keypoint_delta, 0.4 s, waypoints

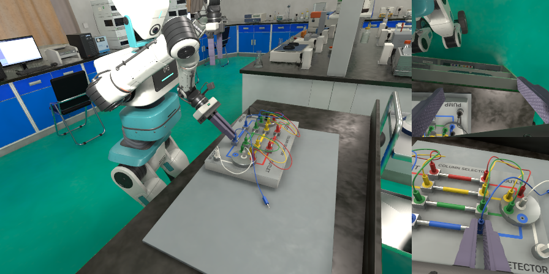R 67 466 757, 65 68 -34, -47 0 -88, 11. L 32 252 1144, 0 100 0, 31 0 95, 128. Base. Camera 558, -4 52 85, 100 8 0

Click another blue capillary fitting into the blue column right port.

R501512497489506492500506511 L501500500500500499500501499
